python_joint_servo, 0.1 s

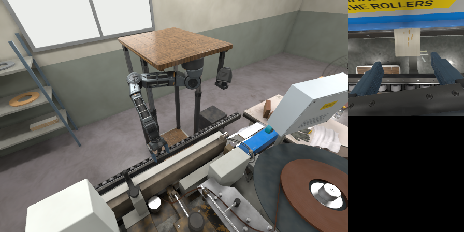R joints 121 95 -115 118 -92 44 -15, 528 -410 112, 36 5 -93, 15 -99 1, 94. Torso joints 416. Camera 1133 -638 985, -67 38 -64, 53 85 -5
arm.servo_j([2.113, 1.666, -2.015, 2.052, -1.603, 0.770, -0.261])
arm.gripper.move(0.094)
torso.move(0.416)

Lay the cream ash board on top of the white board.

arm.servo_j([2.137, 1.678, -2.055, 2.074, -1.680, 0.667, -0.090])
torso.move(0.411)
